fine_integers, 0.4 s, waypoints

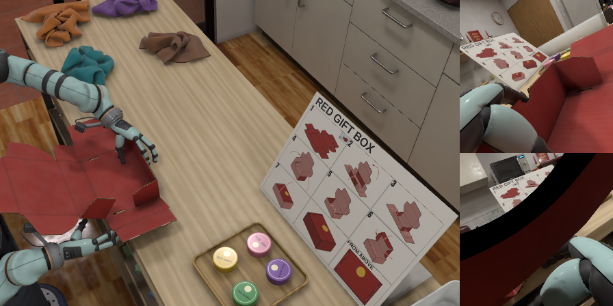R 391 -152 863, 73 63 -28, 67 -74 8, 79, tips 13 -7 104, 17 84 105, 3 85 105. L 547 -10 879, -3 -48 -88, -61 70 -36, 77, tips 15 7 102, 18 -76 107, 4 -90 105. Base. Camera 306 -921 1897, 34 59 -74, 87 -50 0
39066,-15201,86347,-20806,-8681,-16079,7876,1265,-656,10432,1668,8450,10543,323,8511,10544,54719,-1036,87882,9161,-27208,6814,7735,1516,688,10246,1798,-7608,10697,381,-9005,10509,0,0,0

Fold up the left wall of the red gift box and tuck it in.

42478,-14273,90347,-19245,-11734,-14537,7921,1270,-652,10434,1848,8562,10537,330,8576,10536,54745,-1145,87040,9089,-27247,7128,7710,999,572,10230,1687,-7875,10678,386,-9001,10514,-43,7,3
